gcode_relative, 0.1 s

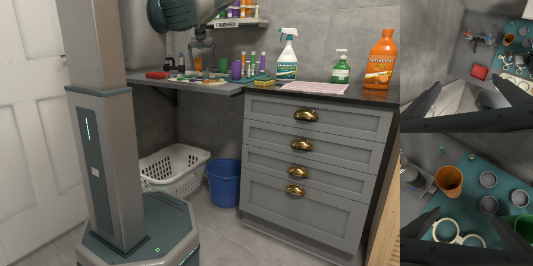R 687 95 942, 34 15 -93, 39 -92 0, 128. L 497 264 1335, 7 31 -95, 42 -87 -25, 128. Base. Camera -654 -836 1093, 76 55 -35, 58 -81 -1

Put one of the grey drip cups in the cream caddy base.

T1 G91 G1 X-1.2 Y-3.2 Z0.1 A0.0 B-0.3 C-4.1 S128.0
